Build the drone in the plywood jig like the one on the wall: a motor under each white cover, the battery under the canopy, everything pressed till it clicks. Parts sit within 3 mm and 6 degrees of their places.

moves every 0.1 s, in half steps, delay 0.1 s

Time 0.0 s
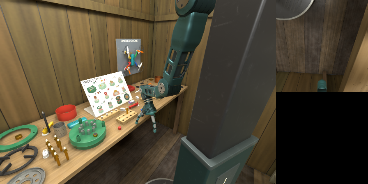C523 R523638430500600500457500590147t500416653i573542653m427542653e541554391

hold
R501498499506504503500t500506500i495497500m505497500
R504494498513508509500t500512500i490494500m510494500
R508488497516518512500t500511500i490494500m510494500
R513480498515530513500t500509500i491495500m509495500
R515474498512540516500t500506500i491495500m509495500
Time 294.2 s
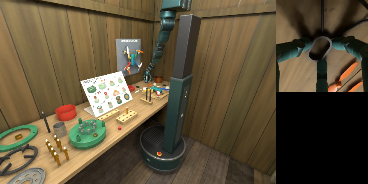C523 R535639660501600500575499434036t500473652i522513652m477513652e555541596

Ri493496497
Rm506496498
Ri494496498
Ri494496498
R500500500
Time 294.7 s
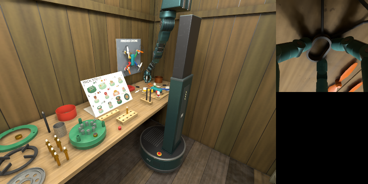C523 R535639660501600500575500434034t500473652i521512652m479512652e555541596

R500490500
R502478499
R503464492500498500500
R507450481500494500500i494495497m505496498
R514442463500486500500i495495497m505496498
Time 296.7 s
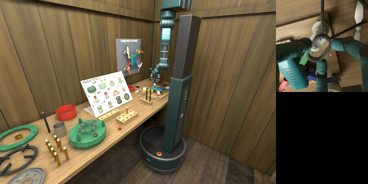C523 R555615600501600501600499509034t500473652i521512652m478512652e561559536

R500500500i496494498m504495498
Ri496494498m504495498
R500500500i496494498m503495498
Ri496494498m503495499
R499504498i496494498m503495499
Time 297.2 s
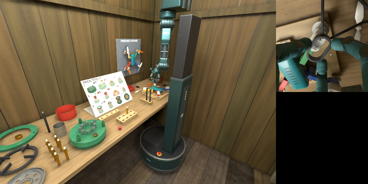C523 R555615600500600500600500509034t500473652i521512652m478512652e561559536

R500514496501500502500i496494498m503494499
R499522494502498504500i496494498m504494498
R498520495i496494498m504494498
R499514498i496494498m503494498
R500514500i496494498m503494498
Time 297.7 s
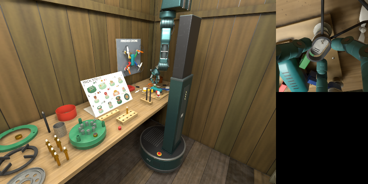C523 R555620599498600501599501510034t500473652i521512652m478513652e561559535

R501512502i496494498m503494498
Ri496494498m503494498
R500502500i496494498m503494498
Ri496494498m503494498
Ri496494498m503494498
R500502500i496494498m503494498
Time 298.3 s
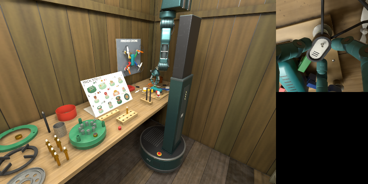C523 R555622599499600501599501510034t500473652i521512652m478512652e561559535

R500508500i496494498m503494498
R500512500i496494498m503494498
R500510500i496494498m503494498
R500506500i496494498m503494498
Ri496494498m503494498
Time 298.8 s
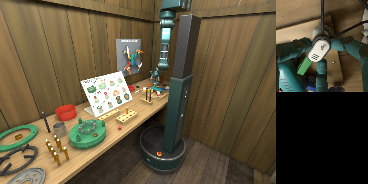C523 R555624599499600501599501510034t500473652i521512652m479512652e561559536

Ri496494498m503494498
Ri496494498m503494498
Ri496494498m503494498
Rt500504499i498496499m502496499
Rt500501500i499499500m500499500
Rt500499500i501500500m499500500
Rt500499500i501501500m499501500
Rt500498500i502501500m498501500
Rt500498500i502501500m498501500
Rt500498500i502501500m498501500
Ri503502500m497502500
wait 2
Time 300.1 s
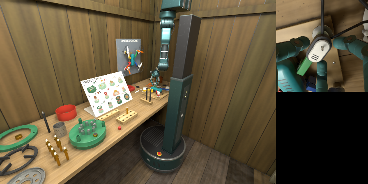C523 R555624599499600501599501510043t500469652i526515652m474515652e561559536

R500492500
R500472500
R499462498
R493476490499500498500t500499500
R492494486498500496500
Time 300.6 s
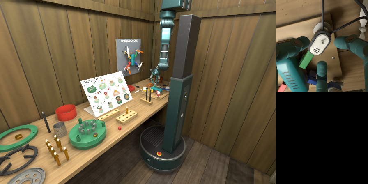C523 R554618598499600500599501510045t500469652i527515652m473515652e560559534

R494502492
hold
hold
Rt500504500i497498500m503498500
Rt500505500i496497500m504498500
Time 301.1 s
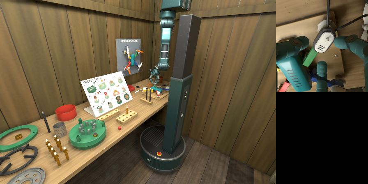C523 R553618597500600500599500510044t500469652i526515652m474515652e561559533

hold
Rt500505500i496497500m504498500
Rt500504500i496497500m504498500
Rt500505500i496497500m504498500
Rt500505500i496497500m504498500
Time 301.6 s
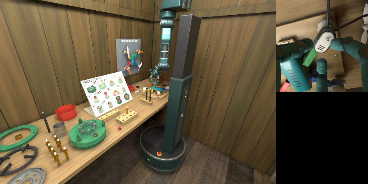C523 R553618597500600500599500510029t500477652i520511653m480512652e561559533

Rt500505500i495497500m504498500
Rt500505500i495497500m504498500
Rt500505500i495497500m504498500
Rt500505500i495497500m504498500
Rt500505500i495497500m504498500
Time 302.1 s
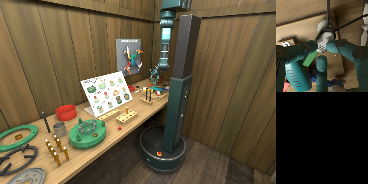C523 R553618597500600500599500510015t500485652i513507653m485509652e561559533

Rt500505500i495497500m504498500
Rt500505500i495497500m504498500
Rt500505500i495497499m504498500
Rt500505500i495497499m504498500
R500502500t500505500m504497500
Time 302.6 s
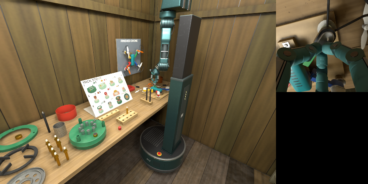C523 R553618597500600500599500510001t500492653i507504653m490506653e561559533

R500506500m505497500
R500512500i497498499m505497500
R500518500t500506497i493496496m505497497
R500524500t500508496i490494495m508496495
R500530500t500511494i486492492m512493492
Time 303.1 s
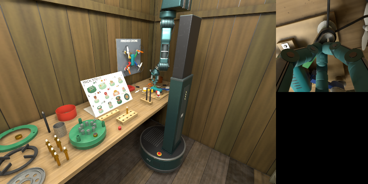C523 R553620597500600501599500510000t500493653i507504653m493504653e561559533

R499534498t500512494i486492492
R499534498
hold
hold
R499514498t500510495i487493493m511494493
R499498498t500507496i491495495m507496495
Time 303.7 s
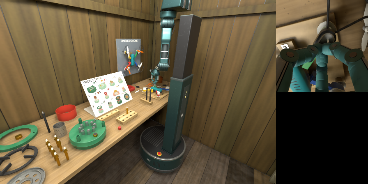C523 R553620597500600501599500510000t500494653i506504653m493504652e561559533

R499496498t500496499i502501499m498501499
Rt500486499i511506499m489506500
Rt500482500i516509500m485509501
R501498497m487508501
Rt500492500i511506500
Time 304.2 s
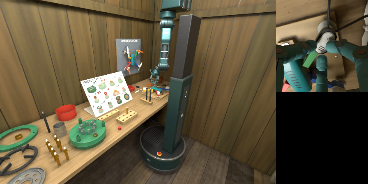C523 R553619596500600500599500510028t500476652i519511652m480511653e561559533

Ri504503500
Rt500499500
R501500502
R505506506500502500500
R508512514
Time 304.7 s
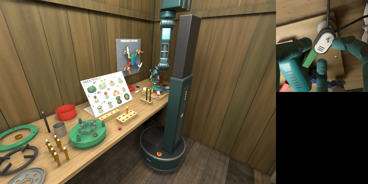C523 R554620597500600500600500510036t500474652i523513652m477513653e561559534

R505512511
R502510505
R501506502
hold
hold
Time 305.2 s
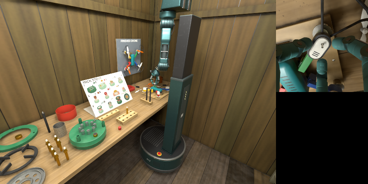C523 R555622599500600500600500509036t500474652i523513652m477513653e561559535

Rt500505500i496498500m505497500
hold
Rt500505500i496498500
Rt500502499i498499499m503498498
Rt500506498i494496498m508496497
hold
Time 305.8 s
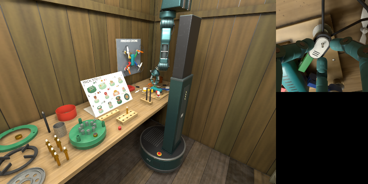C523 R554622599500600500600500509026t500479652i519511652m481511653e561559535

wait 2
R500504500
hold
R500510500
R500520500
R500528500
R500536500
R500538500
